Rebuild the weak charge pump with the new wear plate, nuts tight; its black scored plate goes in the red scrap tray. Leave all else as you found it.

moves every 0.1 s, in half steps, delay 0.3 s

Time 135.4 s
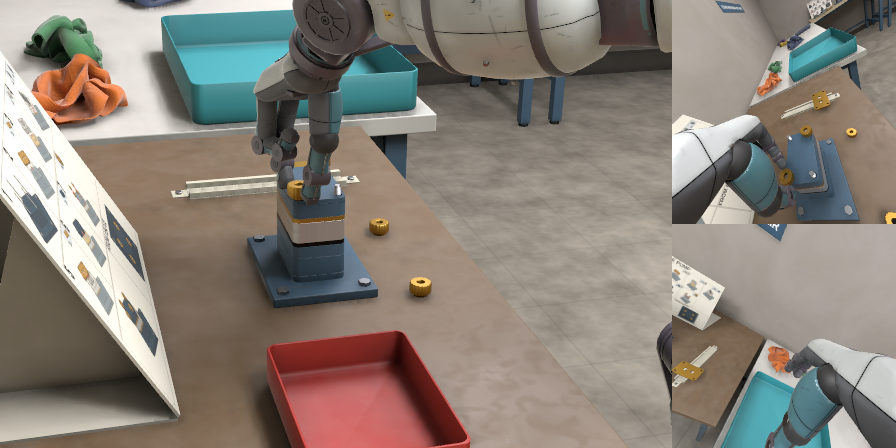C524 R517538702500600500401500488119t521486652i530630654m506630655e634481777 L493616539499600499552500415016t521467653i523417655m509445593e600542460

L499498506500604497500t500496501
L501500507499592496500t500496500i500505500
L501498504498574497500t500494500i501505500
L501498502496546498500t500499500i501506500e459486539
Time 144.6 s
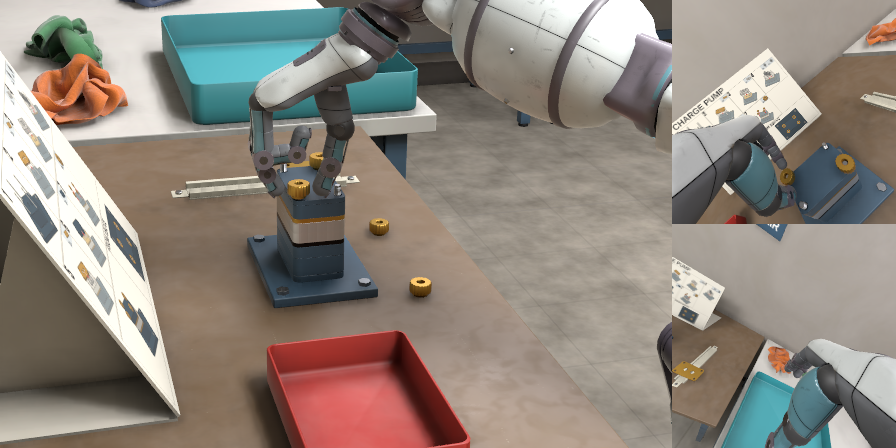C524 R517538702500600500401500488119t521486652i530630654m506630655e634481778 L493616539501600498599499488016t521467653i523417655m508445590e611574468

L498498501504582499500
L498498501504582499500m500500501
L498500504503582498500
L498500504502588499500
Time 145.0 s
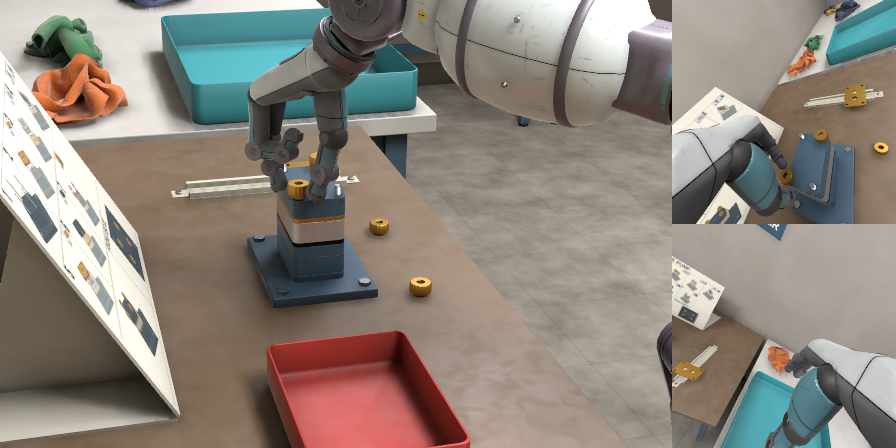C524 R517538702500600500401500488119t521486652i530630654m506630655e634481777 L493616539500600498574499433016t521467653i523417655m509446593e608567466

L498500504500598497500e421488551
L501500504500604497500t500496500i500503500
L499498506500606497500t500495500i500504500
L501500504500594497500i500504500
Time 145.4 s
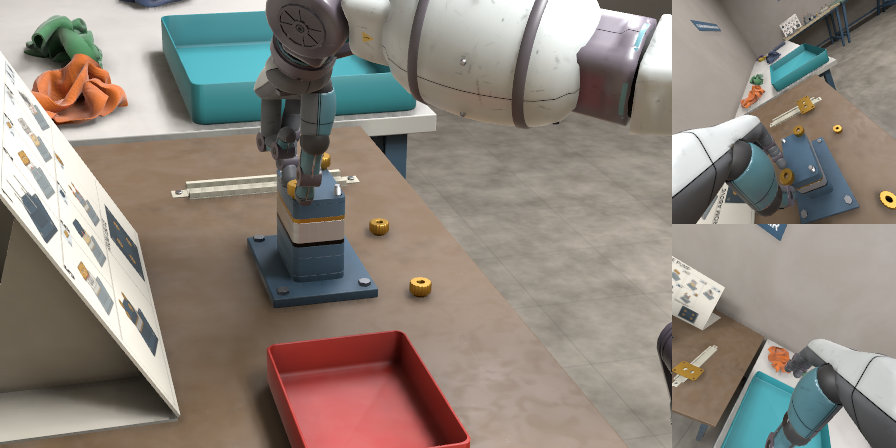C524 R517538702500600500401500488119t521486652i530630654m506630655e634481777 L493616539499600500522500403016t521467653i523417655m509446593e596566473

L501498504498578497500t500496500i500504500
L501498502498552497500t500501500i500504500
Lt501497499i501503499
L501500502499494498500t501490497i501508497m500500496e500494497
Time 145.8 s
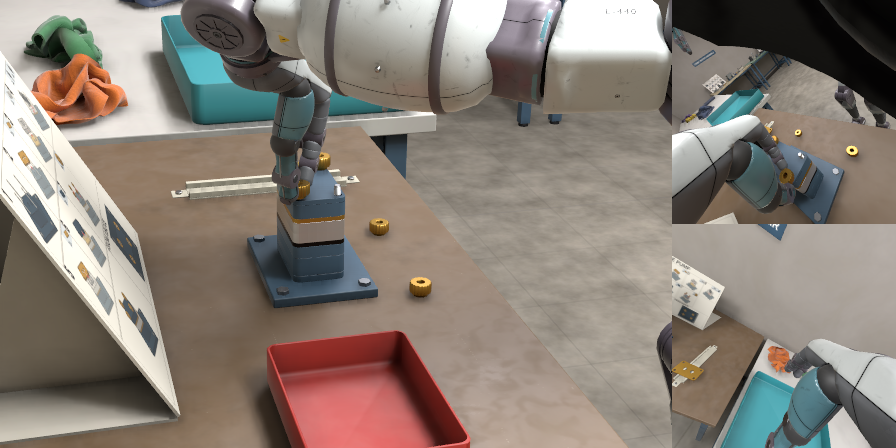C524 R517539702500600500401500488119t521486652i530630654m506630655e634481777 L493616540499600502455501411010t521464653i523420655m509446593e581563485

L500500500497470500500t501483495i502514495e518500478
L500500497497446500500t501483495m500500496
L500500497500424500500t502484496m500500496
L500498497501410502500t504485496m500500496
